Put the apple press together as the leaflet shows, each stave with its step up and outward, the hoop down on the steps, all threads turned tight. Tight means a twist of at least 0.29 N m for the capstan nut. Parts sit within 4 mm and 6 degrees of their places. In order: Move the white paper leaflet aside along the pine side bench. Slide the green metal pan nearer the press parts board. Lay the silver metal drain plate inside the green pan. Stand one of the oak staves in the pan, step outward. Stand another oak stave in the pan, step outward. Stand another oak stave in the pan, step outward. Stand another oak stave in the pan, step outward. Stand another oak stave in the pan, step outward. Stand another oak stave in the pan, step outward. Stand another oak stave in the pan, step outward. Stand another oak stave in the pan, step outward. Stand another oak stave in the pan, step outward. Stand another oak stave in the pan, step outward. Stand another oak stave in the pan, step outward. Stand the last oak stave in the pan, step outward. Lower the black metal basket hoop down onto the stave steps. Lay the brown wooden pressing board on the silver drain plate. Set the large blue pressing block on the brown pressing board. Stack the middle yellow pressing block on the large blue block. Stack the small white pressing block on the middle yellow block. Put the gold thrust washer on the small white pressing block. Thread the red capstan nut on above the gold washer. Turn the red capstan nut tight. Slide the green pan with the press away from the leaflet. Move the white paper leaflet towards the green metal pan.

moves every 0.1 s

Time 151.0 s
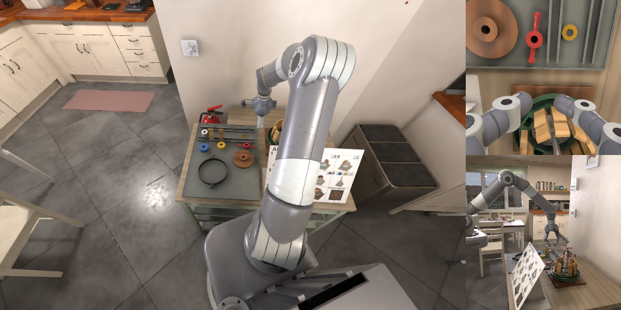C555 R533672427501600508507492599024t500475676i530625657m500522678r470625657e544549340

R441521514
R440521514t500499500
R439520513500499501500
R440520513
R445519513500500500500
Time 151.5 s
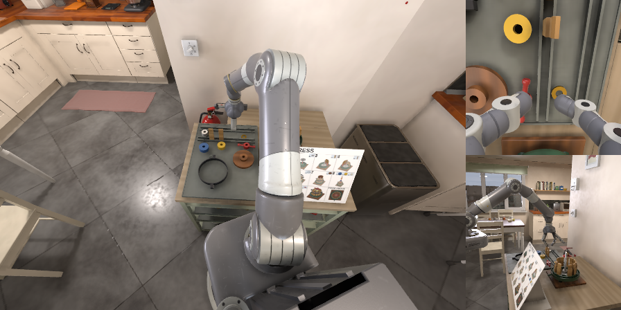C555 R500684435500600507506493600025t500475676i530625657m500523678r470625657e527560352

R451518511
R464513508
R478507505e491511506
R491502502
hold
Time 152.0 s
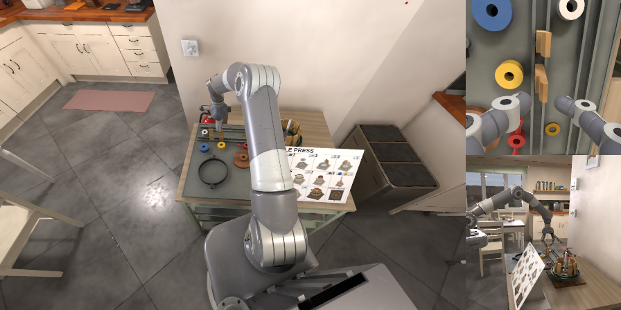C555 R483690439501600507506493600025t500474676i530625657m500523678r470625657e517569357

hold
R500500500
R500501500
R500508500
R500517500m500499500
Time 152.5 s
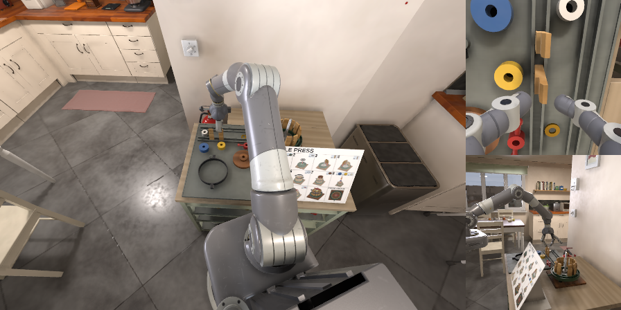C555 R483691439500600507506493600025t500474676i530625657m500523678r470625657e517570358

R500527500t500501500
R500533500
R500530499
R501521500
R501510500
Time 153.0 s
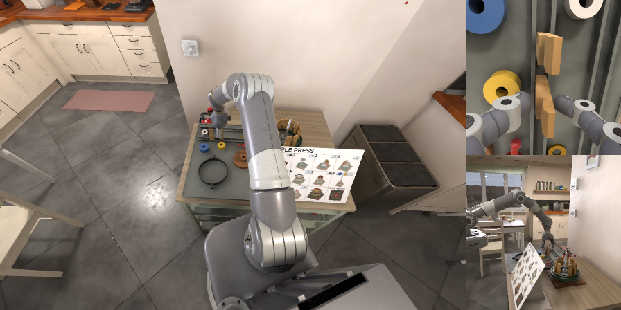C555 R483706439500600507506493600023t500475676i530625657m500522678r470625657e516578361

hold
hold
Rt500504500m500495500
hold
Rt500505500m500495500
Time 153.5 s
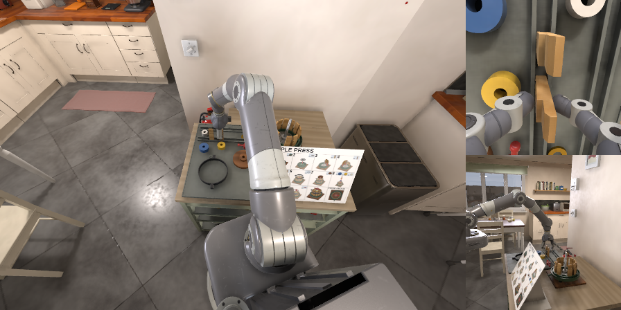C555 R483707439500600507506493600017t500478676i530625657m500518678r470625657e516579362

Rt500505500m500494500
Rt500504500m500495500
Rt500502499m500495498
Rt500509496i500495505m500485493r500495504
Rt500516493i500493506m500475487r500493506
Rt500518492i500493506m500473486r500493506
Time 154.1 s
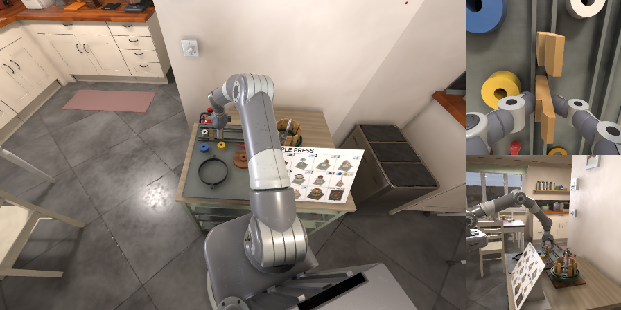C555 R483707439500600507506493600010t500481675i530621660m500515678r470621660e516579362

Rt500518492i500492506r500492506
Ri500492506m500473487r500492506
Ri500492506r500492506
Ri500492505r500492505
R500499500i500492505r500492505
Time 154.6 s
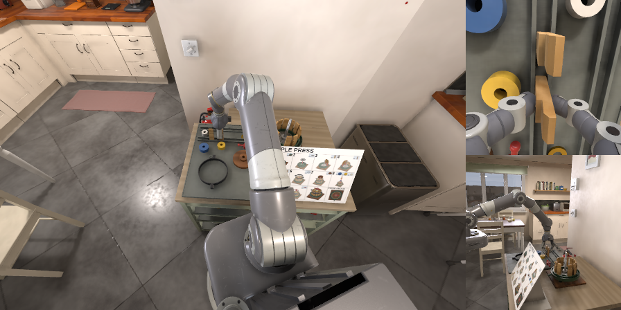C555 R483707439500600507506493600009t500481675i530610668m500514677r470610668e516579362

R500494500i500492505r500492505
R500488500i500492505r500492505
R500481500
R502475499
R508463498500501500500
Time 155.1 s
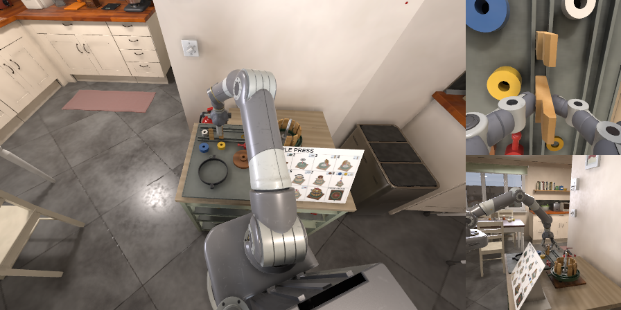C555 R483699439500600507506493600009t500481675i530600675m500514677r470600675e516574359

R518455496500503500500
R534457493500506500500
R548464490499508500500e528469481
R555468489499509500500e530472480
R556469488499510500500
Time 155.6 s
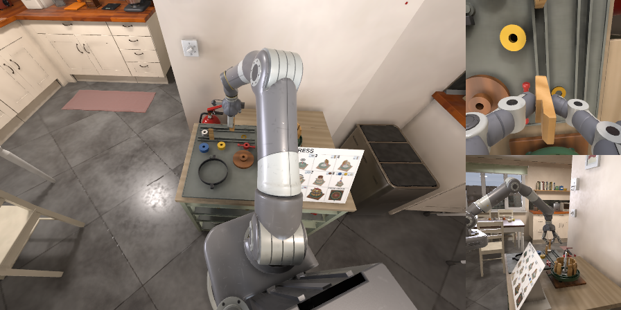C555 R503678434501600508518492598009t500481675i530600675m500514677r470599675e528556349

R555470487499510500500
R556473488499510500500
R559477488500510500500
R560481487500510500500
R560484487499510500500
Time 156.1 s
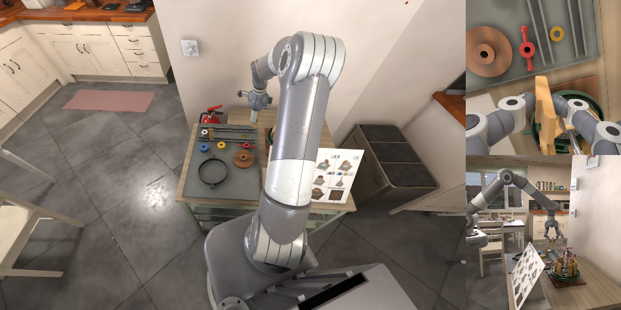C555 R535664427502600508536492593009t500481675i530599675m500514677r470599675e540545337

R560489487499511500500
R561498488500511499500
R559510487500510499500e523503496
R548528489499508500500
R536545493499506500500
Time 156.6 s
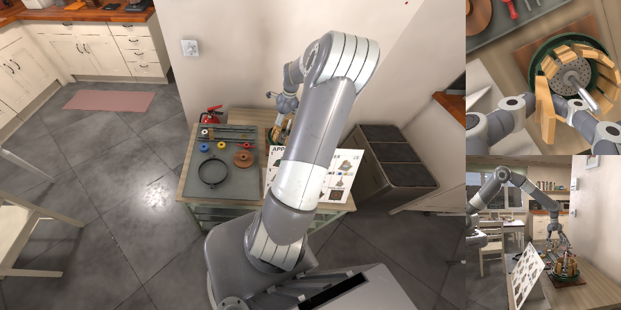C555 R566666421503600506553493584009t500481675i530599675m500514677r470599675e551545334

R519553497500503499500
R506551499
R500538499
R499523500
R499510500
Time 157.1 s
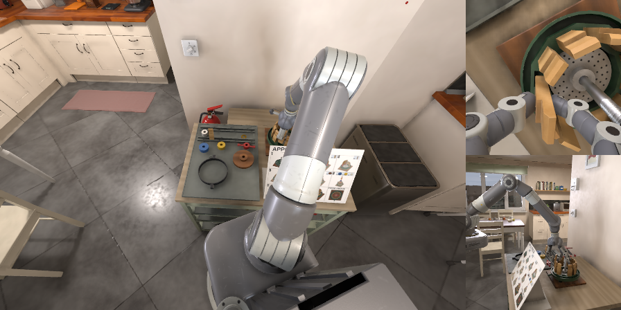C555 R572689419504600506556493583009t500481675i530599675m500514677r470599675e556555342

hold
hold
hold
hold
R500501500
R500503500500501501500
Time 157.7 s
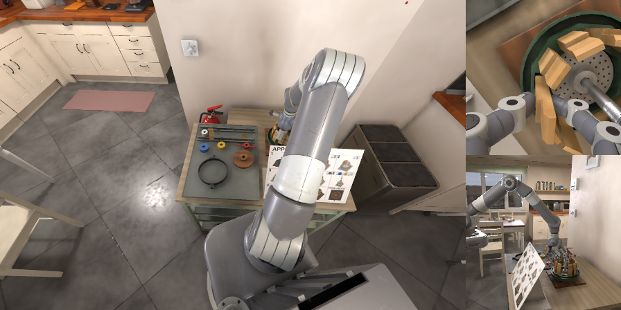C555 R572690419504600506555493583009t500481675i530599675m500514677r470599675e556555343

R500504501
R500505501
R500505500
R500505500
R500505500
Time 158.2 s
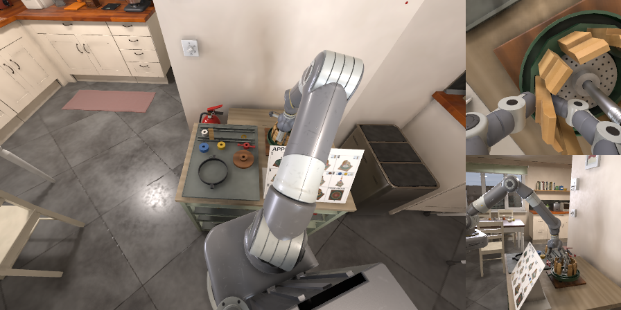C555 R572693420503600506556493582009t500481675i530599675m500514677r470599675e556557344

R500506500
R500506500
R500505500
R500505500
R500505500
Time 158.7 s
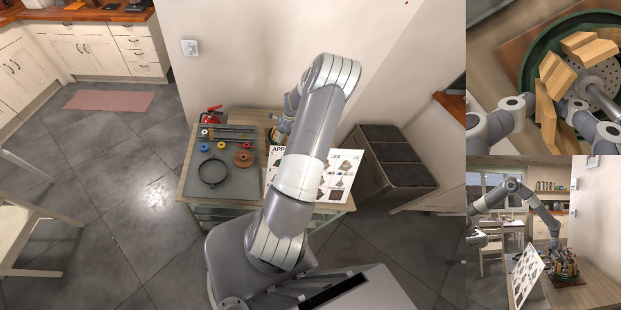C555 R572696420503600506556493582009t500482675i530599675m500514677r470599675e557559345

R500505500
R500505500
R500504500
hold
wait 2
Rt500509497m500486495
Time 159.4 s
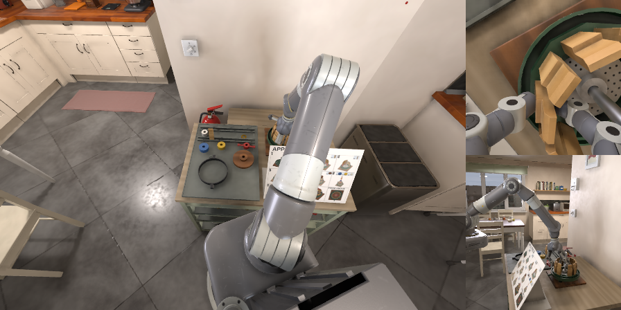C555 R572698420503600506556493582009t500482675i530599675m500514677r470599675e557560346

Rt500499500m500499500
Rt500498500m500501500
Rt500497500m500502500
Rt500497499m500503499
Rt500498500
Rt500498500
Rt500499500i500511493m500503500r500511493
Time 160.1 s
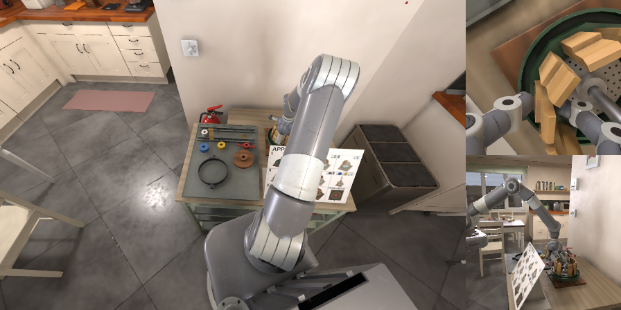C555 R572698420503600506556493582018t500477675i530600675m500519677r470599675e557560346

R500495500t500499501i500514491m500503501r500515491
R500486500i500515490r500515490
R500471500i500515489r500513490
R499453499i500512490m500501500r500506495
R495440501499499500500i500509493r500507494
